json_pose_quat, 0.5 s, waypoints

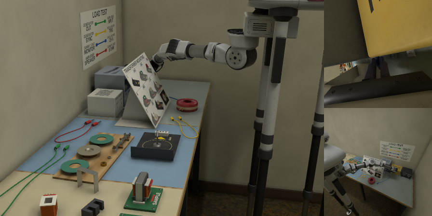R 788 -353 47, 42 66 -62, -1 -68 -73, 11. Base. Camera 307 1622 640, 16 -93 -33, -99 -17 1
{"arm": {"position": [0.788, -0.353, 0.047], "rotation": [0.387, -0.897, 0.088, -0.194], "gripper": 0.011}, "base": [0.000, 0.000, 0.000]}

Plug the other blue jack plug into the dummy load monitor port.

{"arm": {"position": [0.778, -0.371, 0.063], "rotation": [0.376, -0.897, 0.115, -0.202], "gripper": 0.028}}
